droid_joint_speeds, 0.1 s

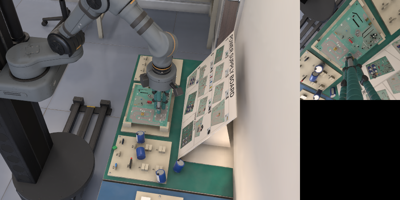R joints -22 40 32 97 -16 62 146, 567 -50 861, -2 2 -100, 1 100 2, 17. Torso joints 670. Base. Camera 655 -861 1775, -10 67 -73, 99 15 0

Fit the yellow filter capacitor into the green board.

[0.00, 0.01, 0.00, 0.01, 0.01, -0.02, 0.00, 0.88, 0.000, 0.000, 0.000, 0.00]
